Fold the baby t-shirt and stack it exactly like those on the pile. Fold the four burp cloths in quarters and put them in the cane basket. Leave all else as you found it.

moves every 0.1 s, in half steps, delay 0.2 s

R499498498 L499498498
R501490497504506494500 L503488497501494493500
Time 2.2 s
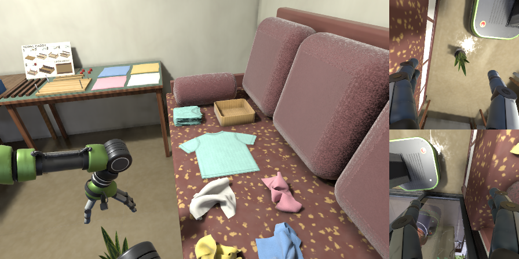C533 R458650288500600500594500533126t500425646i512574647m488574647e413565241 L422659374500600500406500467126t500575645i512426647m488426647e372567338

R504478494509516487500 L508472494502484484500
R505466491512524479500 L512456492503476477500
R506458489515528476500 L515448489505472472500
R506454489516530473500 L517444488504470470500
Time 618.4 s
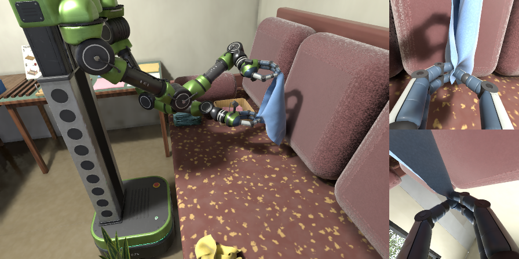C533 R577584476579502439553450568000t500497644i512501646m488503647e474607483 L564637478600508497497501400000t500506641i512493644m488493644e432632536

R469510461527482483500 L464484527501526508500
R470510463530484484500 L466484526501524508500
R472510467535484484500 L471482522505518506500
R473510470540486486500 L477480521511512506500
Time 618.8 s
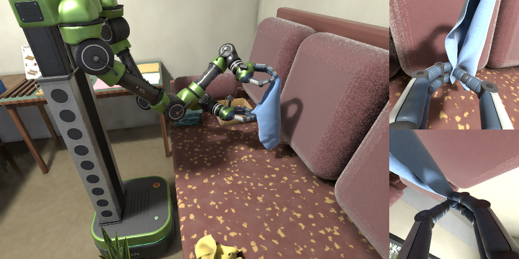C533 R572586469586503449540433563000t500497644i512501646m488503647e466619474 L558634482597513481481501402000t500506641i512493644m488494644e427636542

R474512477543486489500 L480478520518508505500
R477512478544488491500 L482478519520506504500
R476512480544488491500 L482478519520504504500
R478512479546488490500 L482478519521504504500
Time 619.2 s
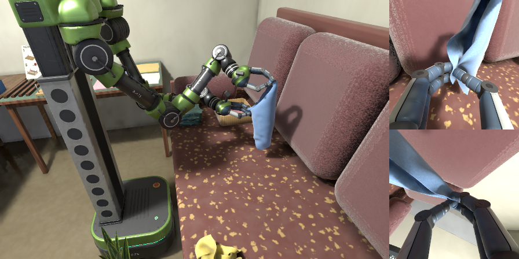C533 R568588465590508457531418548000t500497644i512501646m488502647e462623469 L554631485596518476475508404000t500506641i512493644m488494644e425637544

R478512479546488490500 L482478519522504505500
R478512479546488490500 L480478520522504505500
R476512480546488490500 L482478519520504506500
R475514478546488490500 L482478519520504504500
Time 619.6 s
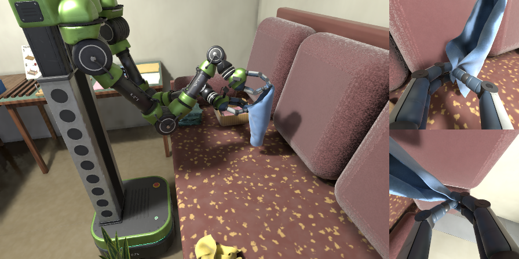C533 R565591462593513464524408530000t500498644i512501646m488502647e460626465 L552629488595522476473517405000t500506641i512493644m488494644e425637545

R476512480546488490500 L482478519520504504500
R478514479546488490500 L482478519520504504500
R477512478546488490500 L482478519520504506500
R478514479546486490500 L482478519520504506500
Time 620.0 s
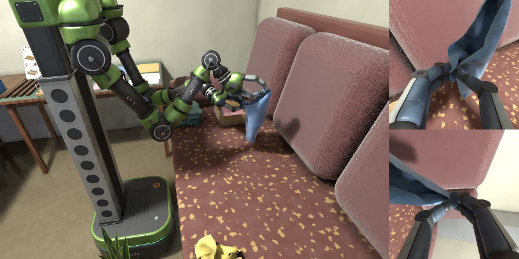C533 R561593459596515475517402504000t500498643i512501646m488502647e454631457 L549625492593528477469528409000t500506641i512493644m488494644e425637545

R478514479546486490500 L482478519522504505500
R478514479544488491500 L483478521521504504500
R479516483543492498500 L486480517520504504500
R481518487543494507500 L489480514518504505500
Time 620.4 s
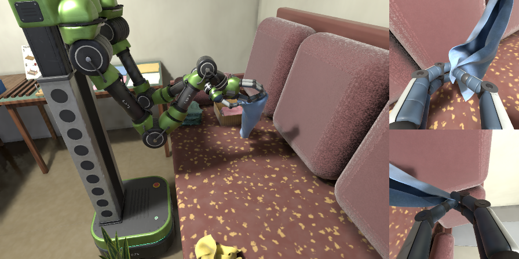C533 R558596455598515486512403480000t500498643i512501646m488502647e448634451 L546622495592533479466538414000t500506641i512493644m488494644e427636545

R484520490543496513500 L491480513519502507500
R485522491543498518500 L492478512519502507500
R487522491541498519500 L492478510519500507500
R486522489541498519500 L492480510519500507500
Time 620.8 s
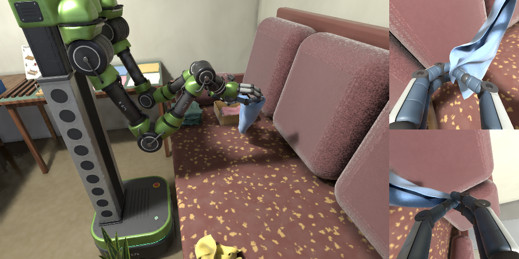C533 R555600454597523493518411457000t500498643i512501646m488502647e446635447 L545619497590538481464545419000t500506641i512493644m488494644e430635544

R486522489541498519500 L492480510518500505500
R486522489541498519500 L492480510518500505500
R487522491541498519500 L492480510516502506500
R487524491541498519500 L492480510517502508500i500514493
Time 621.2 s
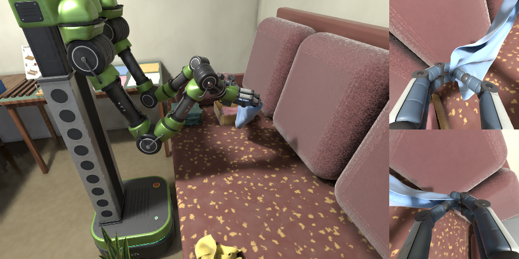C533 R554604452594533500527426438000t500498643i512501646m488502647e447635444 L544616499589543485462552424000t500506641i512493644m488494644e433633543

R487524491541498519500 L492478510517502508500
R487524491541498519500 L492480510519500507500
R486522489541498519500 L492478512518500505500
R487522491541498519500 L492480510518500505500
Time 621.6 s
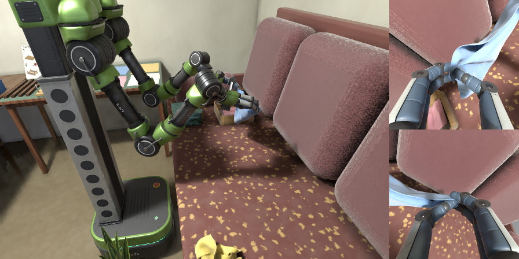C533 R552608451591541509533442425000t500498643i512501646m488502647e446635441 L543614500587547487459557428000t500506641i512493644m488494644e436632541

R490514492530498513500
hold
L497496503
hold
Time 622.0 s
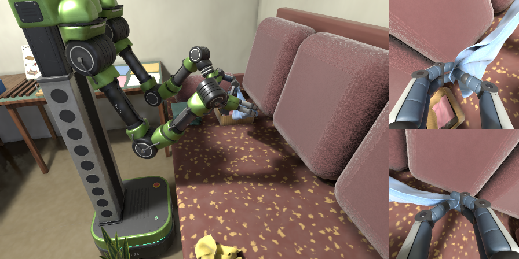C533 R550611449586546519538463416000t500498643i512501646m488502647e445635438 L542611501586550492458562434000t500506641i512493644m488494644e440629539

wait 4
L499500503
hold
hold
L498500501
hold
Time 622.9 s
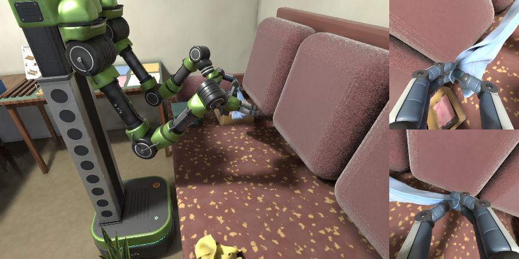C533 R550611449586547519539463415000t500498643i512501646m488502647e445635438 L542611502586550492458562434000t500506641i512493644m488494644e440629539

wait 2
L498498505512494503500t500488495i500510496m500509496
L497498508524488505500t500494498i500505498m500505498
L496498511534482507500t500497499i500503499m500503499
L494496511536480506500t500498500i500502500m500502500
L495498513531482506500t500500501i500501500m500501500
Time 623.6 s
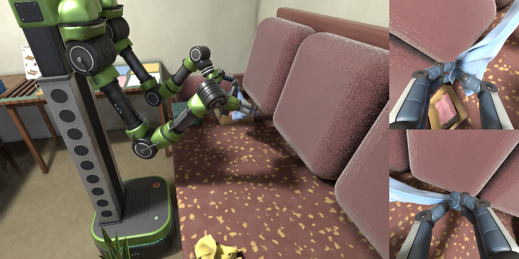C533 R550611449586547519539463415000t500498643i512501646m488502647e445635438 L542611502585552499459566437000t500506642i512493645m488493644e442628537

L495496513524486505500t500501501i500501500m500500501
R497498503 L495498513519490503500
L495498513514490502500t500501501i500500501
L497498512514492502500
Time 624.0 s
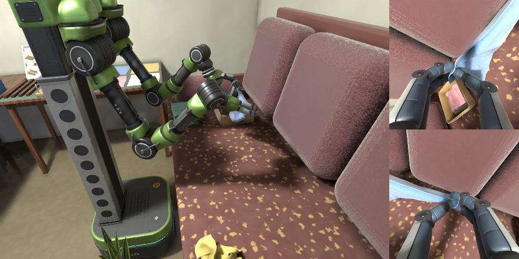C533 R550611449586547519539463415000t500498643i512501646m488502647e445635438 L542611504583553514462574445000t500507643i512492645m488492645e443626533

L496496511512492501500
L497498508509494500500
hold
hold
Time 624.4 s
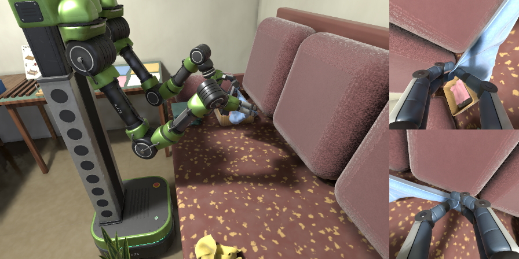C533 R550611449586547519539463415000t500498643i512501646m488502647e445635438 L541611506582553523464578449000t500509644i512492646m488492646e444625531

hold
hold
hold
L496498502
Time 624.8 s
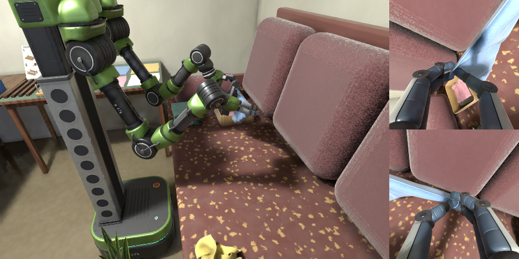C533 R550611449586547519539463415000t500498643i512501646m488502647e445635438 L541611507582552525465579450000t500509644i512492646m488492646e444625531

hold
hold
hold
hold
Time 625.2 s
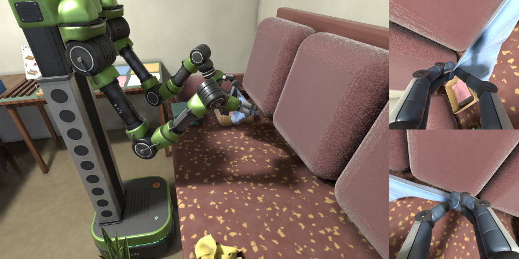C533 R550611449586547519539463415000t500498643i512501646m488502647e445635438 L541611507582552525465579450000t500509644i512492646m488492646e444625531

hold
hold
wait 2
Li500499500
hold
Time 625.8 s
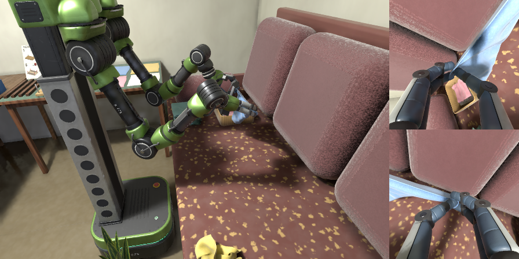C533 R550611449586547519539463415000t500498643i512501646m488502647e445635438 L541611507582552525465579450000t500509644i512492646m488492646e444625531

hold
Li500499500
hold
Li500499500
hold
Li500499500
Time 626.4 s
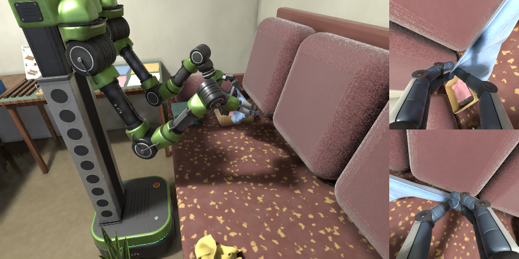C533 R550611449586547519539463415000t500498643i512501646m488502647e445635438 L541611507582552525465579450000t500509644i512491646m488492646e444625531

hold
Li500499500
hold
Li500499500
hold
Li500499500
hold
Li500499500
hold
Li500499500
hold
Li500499500
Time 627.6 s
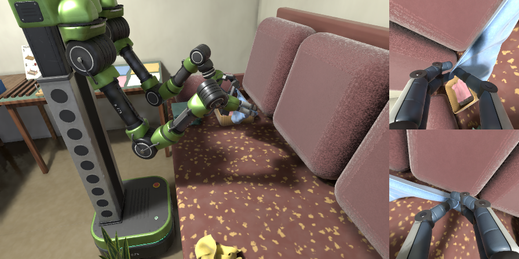C533 R550611449586547519539463415000t500498643i512501646m488502647e445635438 L541611507582552525465579450002t500509644i512488646m488492646e444625531

hold
Li500499500
hold
Li500499500
hold
Li500499500
hold
Li500499500
hold
Li500499500
Li500501500
Li500503499
hold
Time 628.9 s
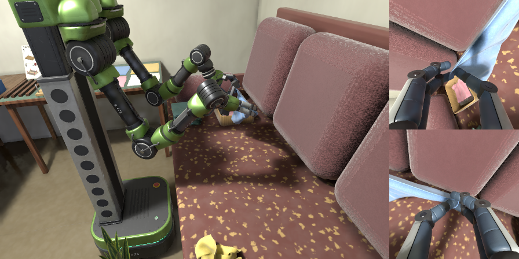C533 R550611449586547519539463415000t500498643i512501646m488502647e445635438 L541611507582552525465579450002t500509644i512488646m488492646e444625531

Li500503499
Li500503499
hold
Li500503499
hold
Li500503499
hold
Li500503499
hold
Li500503499
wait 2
Li500503499
hold
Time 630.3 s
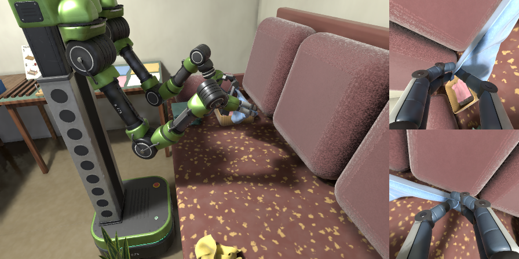C533 R550611449586547519539463415000t500498643i512501646m488502647e445635438 L541611507582552525465579450000t500509645i512495643m488491646e444625531

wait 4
Lm500499500
hold
hold
Lm500499500
hold
Lm500499500
Lm500499500
hold
Lm500499500
hold
Lm500499500
hold
Li500503499m500499500
hold
Lm500499500
hold
Lt500499500m500499500
hold
Lm500499500
hold
Lm500499500
hold
Lm500499500
Lm500499500
hold
Lm500499500
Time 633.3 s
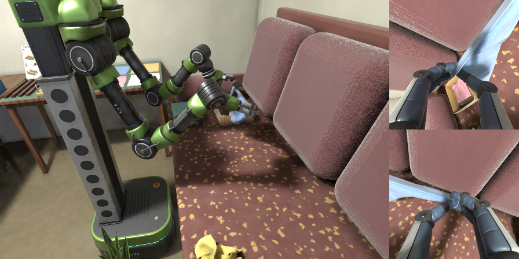C533 R550611449586547519539463415000t500498643i512501646m488502647e445635438 L541611507582552525465579450002t500510645i512496643m488486646e444625531

Li500505497m500495500
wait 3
Li500505497m500497500
Lm500494501
Lm500492501
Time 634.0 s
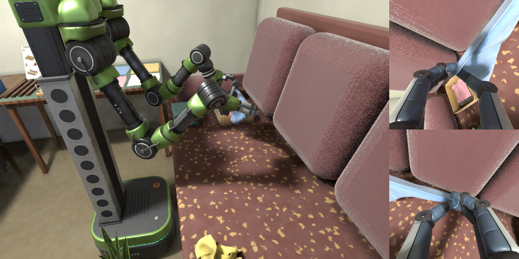C533 R550611449586547519539463415000t500498643i512501646m488502647e445635438 L541611507582552525465579450004t500510645i512497642m488481646e444625531

Lm500492501
Lm500492501
Lm500492501
Lm500492501
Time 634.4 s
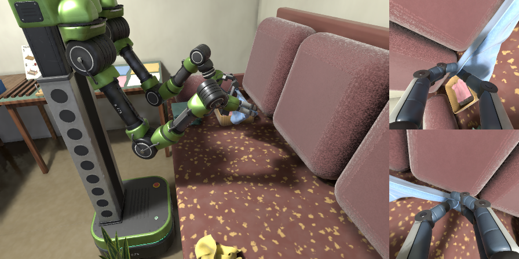C533 R550611449586547519539463415000t500498643i512501646m488502647e445635438 L541611507582552525465579450008t500510645i512498642m488472647e444625531

Lm500493500
Lm500494500
Lm500494499
Lm500494499
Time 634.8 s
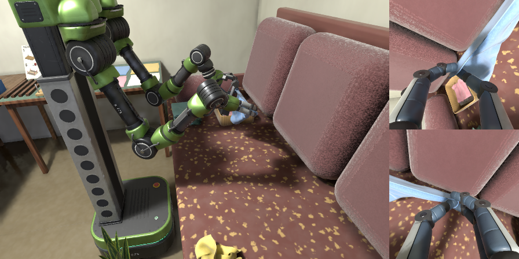C533 R550611449586547519539463415000t500498643i512501646m488502647e445635438 L541611507582552525465579450013t500510645i512498642m488463648e444625531

Lm500494499
Lm500493499
Lm500493499
hold
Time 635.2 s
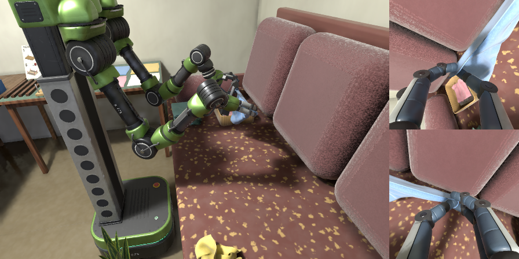C533 R550611449586547519539463415000t500498643i512501646m488502647e445635438 L541611507582552525465579450016t500510645i512498642m488456647e444625531

hold
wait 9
Lm500508500
Lm500504501
Lm500508500
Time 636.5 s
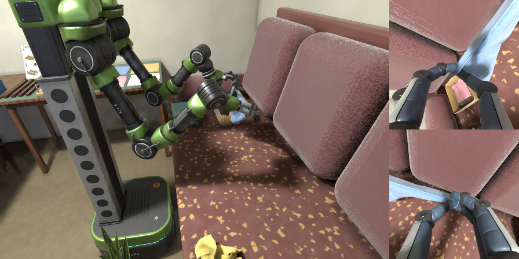C533 R550611449586547519539463415000t500498643i512501646m488502647e445635438 L541611507582552525465579450018t500510645i512498642m488451646e444625531

Lm500508499
Lm500508499
Lm500508499
Lm500508499
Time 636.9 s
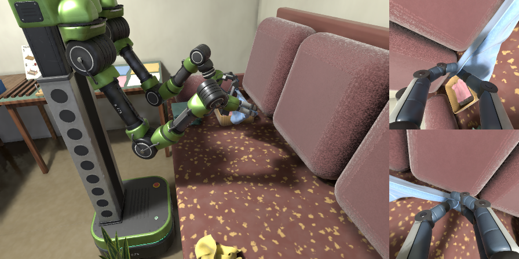C533 R550611449586547519539463415000t500498643i512501646m488502647e445635438 L541611507582552525465579450014t500510645i512498642m488461646e444625531

Lm500507499
Lm500506499
Lm500505499
Lm500505500
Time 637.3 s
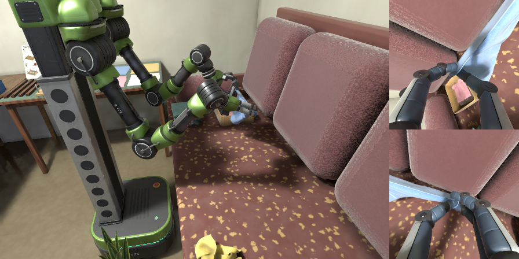C533 R550611449586547519539463415000t500498643i512501646m488502647e445635438 L541611507582552525465579450009t500510645i512498642m488470645e444625531

Lm500505500
Lm500504500
Lm500505500
Lm500505499
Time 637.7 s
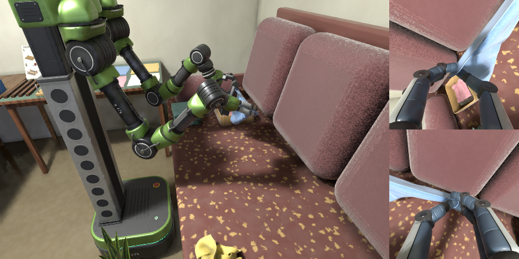C533 R550611449586547519539463415000t500498643i512501646m488502647e445635438 L541611507582552525465579450006t500510645i512498642m488476644e444625531

Lm500505499
Lm500505499
Lm500504500
Lm500504500
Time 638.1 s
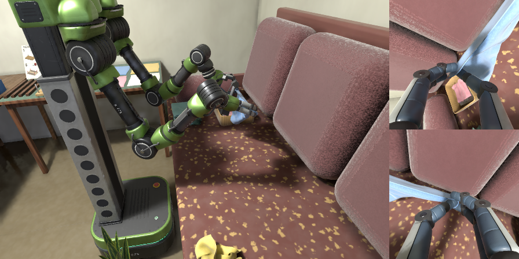C533 R550611449586547519539463415000t500498643i512501646m488502647e445635438 L541611507582552525465579450004t500510645i512498642m488481644e444625531

Lm500505499
Lm500505499
Lm500505499
Lm500505499
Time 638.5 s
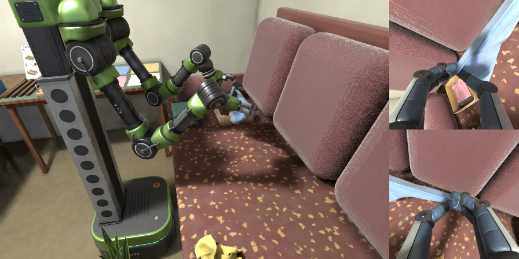C533 R550611449586547519539463415000t500498643i512501646m488502647e445635438 L541611507582552525465579450001t500510645i512498642m488486643e444625531

Lm500505499
Lm500505499
Lm500505499
Lm500505499
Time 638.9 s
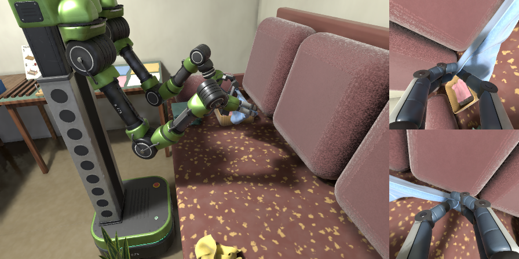C533 R550611449586547519539463415000t500498643i512501646m488502647e445635438 L541611507582552525465579450000t500510645i512498642m488492642e444625531

Lm500505498
Lm500505498
Li500504497m500505498
Lm500505498
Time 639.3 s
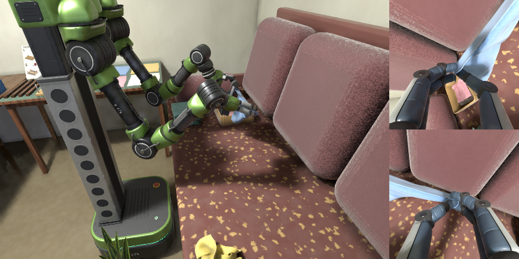C533 R550611449586547519539463415000t500498643i512501646m488502647e445635438 L541611507582552525465579450000t500511645i512498642m488497641e444625531

Lm500505498
hold
hold
hold
hold
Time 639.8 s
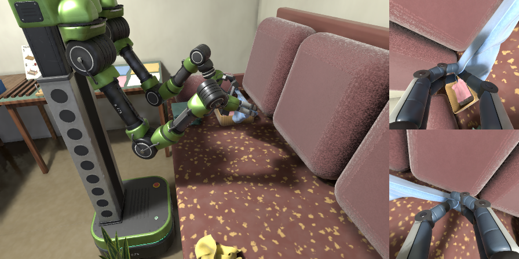C533 R550611449586547519539463415000t500498643i512501646m488502647e445635438 L541611507582552525465579450000t500512646i512500640m488499641e444625531

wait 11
Li500498502
Li500493503
Li500493503
Li500494502
Li500494502
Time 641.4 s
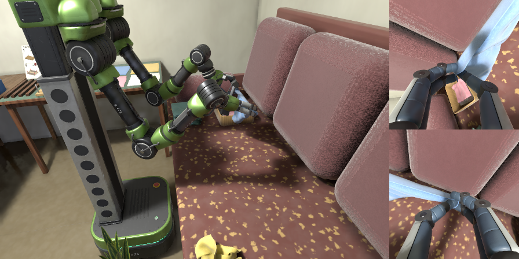C533 R550611449586547519539463415000t500498643i512501646m488502647e445635438 L541611507582552525465579450000t500511646i512496642m488499640e444625531

Li500494502
Li500494501
Li500494501
Li500494501
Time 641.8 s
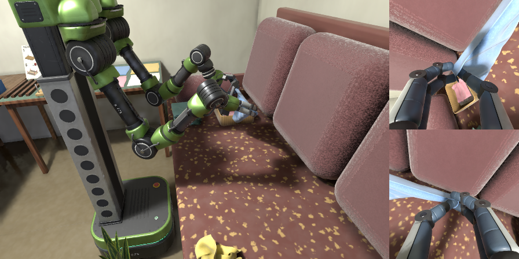C533 R550611449586547519539463415000t500498643i512501646m488502647e445635438 L541611507582552525465579450000t500511646i512489645m488499640e444625531

Li500494501
Li500494501
Li500494501
Li500494501
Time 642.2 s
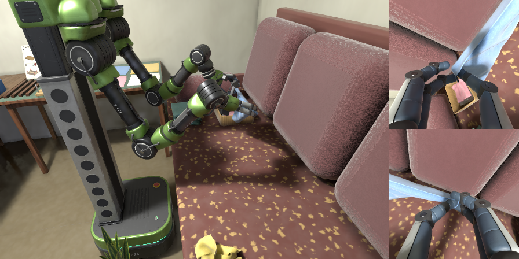C533 R550611449586547519539463415000t500498643i512501646m488502647e445635438 L541611507582552525465579450003t500511646i512482646m488499640e444625531

Li500494500
Li500495500
Li500495500
hold
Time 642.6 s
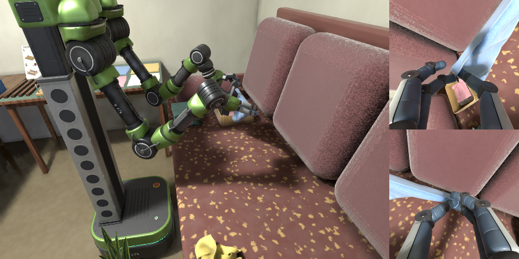C533 R550611449586547519539463415000t500498643i512501646m488502647e445635438 L541611507582552525465579450007t500511646i512475646m488499640e444625531

hold
hold
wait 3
R501520506494496505500 L502520505491506504500
R503540512487492510500 L504542509480510509500
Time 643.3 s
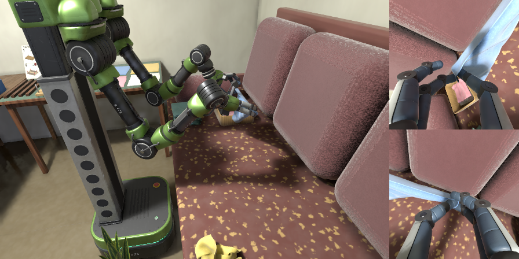C533 R550611449586547519539463415000t500498643i512501646m488502647e445635438 L541611507582552525465579450009t500511646i512471646m488499640e444625531

R507558516482490515500 L508560514470514511500
R509564520481488515500 L508564514466516513500
R507566521479488516500 L508566514466516513500
R506566519479488516500 L508564512466516513500
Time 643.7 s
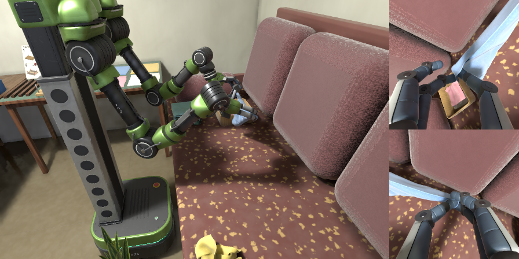C533 R551619451582554519545460421000t500498643i512501646m488502647e446635439 L543620508580559512457570443009t500511646i512471646m488499640e442627536

R506564519479486516500 L508566512466516513500
R507562516481488515500 L508562512468514512500
R504544514485490511500 L505544511475510509500
hold
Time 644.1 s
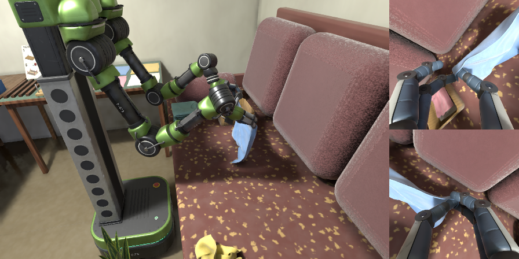C533 R553631454576563519555455429000t500498643i512501646m488502647e448634441 L544630509575566494447555436009t500511646i512471646m488499640e441630543

L499508503
hold
hold
hold
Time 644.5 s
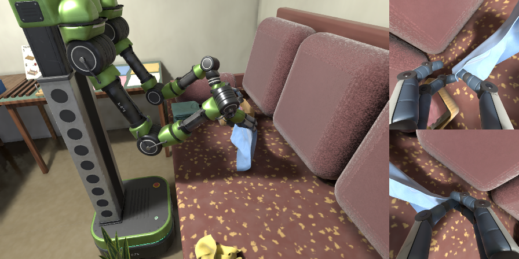C533 R553634455573565518557454432000t500498643i512501646m488502647e449634441 L545634510573567488444550434009t500511646i512471646m488499640e440630545

hold
Li500503501
R498498501 Li500507498
Li500507498
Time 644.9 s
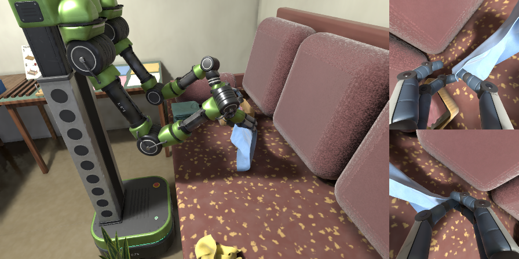C533 R553634455573565518557454432000t500498643i512501646m488502647e449634441 L545634510573567488444550434008t500511646i512472647m488499640e440630545

Li500507498
Li500507498
Li500507498
Li500507498
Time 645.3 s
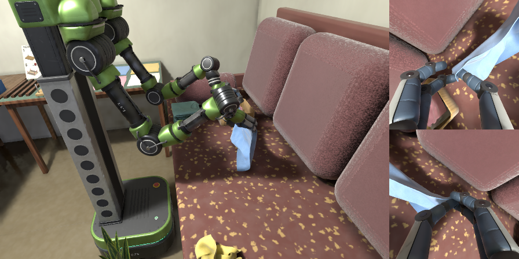C533 R553634455573565518557454432000t500498643i512501646m488502647e449634441 L545634510573567488444550434004t500511646i512480644m488499640e440630545

Li500506499
Li500505499
Li500505499
Li500505498
